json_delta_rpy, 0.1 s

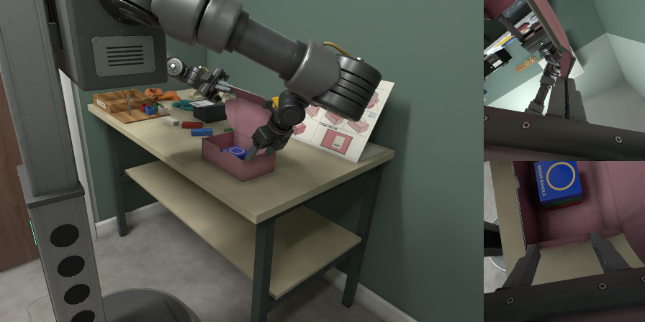R 439 -109 83, -5 54 -84, 99 10 1, 72. L 467 103 233, 10 -99 1, 70 8 71, 2. Base. Camera -177 -891 521, 52 74 -42, 83 -56 3

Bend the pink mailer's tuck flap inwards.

{"left": {"position": {"x": -2.9, "y": -0.4, "z": -6.2}, "rotation": {"roll": 1.0, "pitch": -9.6, "yaw": -0.1}, "grip": 0.00}}
